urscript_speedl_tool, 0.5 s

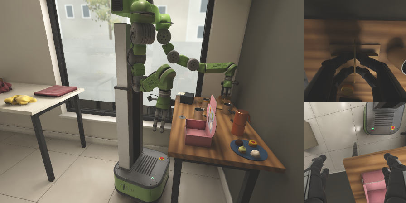R 66 386 712, 0 100 0, 36 0 93, 126, tips 18 -74 147, 18 74 147, -18 74 147, -18 -74 147. L 641 421 1270, 0 100 0, -20 0 -98, 0, tips 18 5 147, 18 -8 146, -18 -7 146, -18 6 146. Base. Camera 1308, 1 35 94, 100 -3 0

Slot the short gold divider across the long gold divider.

speedl(in_tool([0.001, 0.000, 0.000, 0.00, 0.00, 0.00]), a=5) # right
rq_move(0) # right
set_thumb([0.000, 0.000, 0.000]) # right
set_index([0.000, 0.000, 0.000]) # right
set_middle([0.000, 0.000, 0.000]) # right
set_ring([0.000, 0.000, 0.000]) # right
speedl(in_tool([-0.001, 0.003, 0.033, 0.02, 0.00, 0.02]), a=5) # left
rq_move(255) # left
set_thumb([0.000, 0.000, 0.000]) # left
set_index([0.000, 0.000, 0.000]) # left
set_middle([0.000, 0.000, 0.000]) # left
set_ring([0.000, 0.000, 0.000]) # left
set_base([0.000, 0.000, 0.000])
